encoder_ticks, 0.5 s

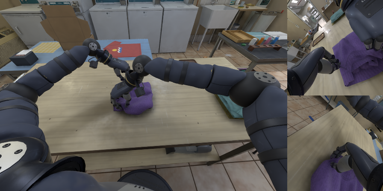R joints 93 -5 -93 82 111 -57 -32, 384 210 898, 2 -5 -100, -39 92 -5, 14, tips 15 33 124, 25 62 125, 7 63 125, -10 42 60, -22 40 55. L joints 63 62 -53 95 106 -70 -41, 537 267 916, 4 -9 -99, -39 91 -10, 0, tips 14 -41 125, 26 -47 125, 5 -51 125, -10 -43 56, -22 -42 51. Torso joints 597. Base. Head 18 48. Camera 125 25 1307, 64 21 -74, 31 -95 0
3102,1996,993,2982,3306,1394,1682,14,15,33,124,25,62,125,7,63,125,-10,42,60,-22,40,55,2764,2757,1443,3132,3253,1252,1584,0,14,-41,125,26,-47,125,5,-51,125,-10,-43,56,-22,-42,51,597,0,0,2048,2254,2594

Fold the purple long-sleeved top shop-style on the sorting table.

3101,1983,994,2972,3303,1395,1685,32,15,23,124,24,70,125,7,71,125,-10,41,64,-21,39,58,2764,2757,1443,3132,3253,1252,1583,0,18,-65,114,20,-37,120,5,-41,120,-10,-43,56,-21,-41,51,597,0,0,2048,2253,2594
